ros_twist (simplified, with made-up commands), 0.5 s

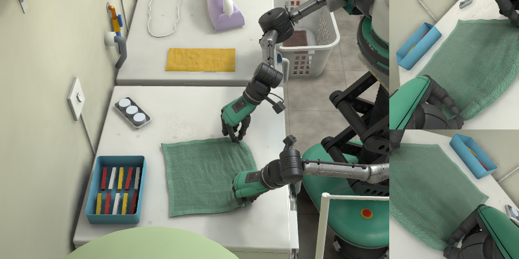R 599 63 17, 0 0 -100, 100 6 0, 0, tips 15 37 126, 16 55 126, 6 44 74, -10 40 66, -22 39 59. L 652 276 15, 0 0 -100, -81 58 0, 0, tips 16 -39 123, 17 -54 124, 7 -45 63, -10 -42 56, -22 -42 51. Camera 965 990 1166, -17 -65 -74, -95 32 -7

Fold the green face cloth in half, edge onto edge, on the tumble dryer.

right_twist: {linear: {x: -0.043, y: 0.013, z: 0.014}, angular: {x: 0.01, y: 0.01, z: 0.00}}
right_gripper: {position: 0.000}
right_thumb: {thumb_x: 0.008, thumb_y: 0.074, thumb_z: -0.039}
right_index: {index_x: 0.014, index_y: -0.066, index_z: -0.041}
right_middle: {middle_x: 0.001, middle_y: 0.000, middle_z: -0.008}
right_ring: {ring_x: 0.000, ring_y: -0.001, ring_z: -0.008}
right_little: {little_x: 0.002, little_y: 0.000, little_z: -0.007}
left_twist: {linear: {x: -0.044, y: 0.013, z: 0.014}, angular: {x: 0.02, y: 0.00, z: -0.02}}
left_gripper: {position: 0.000}
left_thumb: {thumb_x: 0.000, thumb_y: -0.002, thumb_z: -0.001}
left_index: {index_x: 0.000, index_y: 0.000, index_z: 0.000}
left_middle: {middle_x: 0.000, middle_y: 0.000, middle_z: 0.000}
left_ring: {ring_x: 0.000, ring_y: -0.002, ring_z: -0.002}
left_little: {little_x: 0.000, little_y: 0.000, little_z: 0.000}
